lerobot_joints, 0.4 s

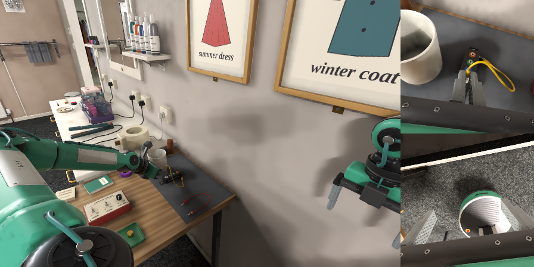R joints 111 3 -102 80 -68 84 -106, 570 98 267, 0 0 -100, 0 -100 0, 110. L joints 70 107 -104 95 123 -9 -33, 430 758 60, 75 11 -65, 14 -99 0, 7. Torso joints 533. Camera 110 76 632, 55 70 -45, 79 -62 0
{"right_j1.pos": 110.8, "right_j2.pos": 3.3, "right_j3.pos": -101.6, "right_j4.pos": 80.4, "right_j5.pos": -67.7, "right_j6.pos": 83.8, "right_j7.pos": -106.2, "right_grip.pos": 100, "left_j1.pos": 69.9, "left_j2.pos": 107.1, "left_j3.pos": -103.5, "left_j4.pos": 94.8, "left_j5.pos": 123.1, "left_j6.pos": -8.9, "left_j7.pos": -33.4, "left_grip.pos": 6, "t1.pos": 532.5}

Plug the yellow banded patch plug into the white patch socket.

{"right_j1.pos": 110.8, "right_j2.pos": 3.3, "right_j3.pos": -101.6, "right_j4.pos": 80.4, "right_j5.pos": -67.7, "right_j6.pos": 83.8, "right_j7.pos": -106.2, "right_grip.pos": 100, "left_j1.pos": 71.0, "left_j2.pos": 106.8, "left_j3.pos": -104.8, "left_j4.pos": 94.4, "left_j5.pos": 123.7, "left_j6.pos": -8.7, "left_j7.pos": -34.2, "left_grip.pos": 0, "t1.pos": 532.5}
